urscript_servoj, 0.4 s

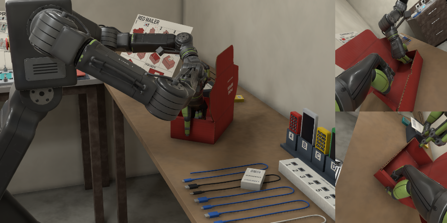R joints 58 26 -77 91 63 -64 -3, 458 -37 830, -10 -20 -97, 43 87 -23, 3, tips 19 36 123, 23 55 123, 7 53 123, -10 43 56, -22 42 51. L joints 53 32 -53 66 115 -70 -77, 528 97 916, 0 -40 -92, 0 92 -40, 0, tips 21 -44 80, 17 -48 124, 6 -44 75, -10 -40 66, -22 -39 59. Torso joints 457. Base. Camera -49 -1480 1471, 27 90 -35, 96 -29 -1
servoj([1.0060, 0.4603, -1.3374, 1.5807, 1.0909, -1.1228, -0.0507]) # right
rq_move(246) # right
set_thumb([0.019, 0.036, 0.123]) # right
set_index([0.023, 0.055, 0.123]) # right
set_middle([0.007, 0.053, 0.123]) # right
set_ring([-0.010, 0.043, 0.056]) # right
set_little([-0.022, 0.042, 0.051]) # right
servoj([0.9318, 0.5625, -0.9230, 1.1605, 2.0014, -1.2183, -1.3449]) # left
rq_move(255) # left
set_thumb([0.021, -0.044, 0.080]) # left
set_index([0.017, -0.048, 0.124]) # left
set_middle([0.006, -0.044, 0.075]) # left
set_ring([-0.010, -0.040, 0.066]) # left
set_little([-0.022, -0.039, 0.059]) # left
set_torso([0.457])
set_base([0.000, 0.000, 0.0000])

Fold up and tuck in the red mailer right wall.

servoj([0.9937, 0.4521, -1.3491, 1.5557, 1.0860, -1.1137, -0.0613]) # right
rq_move(255) # right
set_thumb([0.019, 0.041, 0.122]) # right
set_index([0.024, 0.053, 0.122]) # right
set_middle([0.007, 0.051, 0.122]) # right
set_ring([-0.010, 0.044, 0.056]) # right
set_little([-0.021, 0.042, 0.051]) # right
servoj([0.9350, 0.5594, -0.9234, 1.1543, 2.0015, -1.2205, -1.3453]) # left
set_thumb([0.021, -0.045, 0.080]) # left
set_middle([0.006, -0.043, 0.074]) # left
set_base([0.000, 0.000, 0.0002])
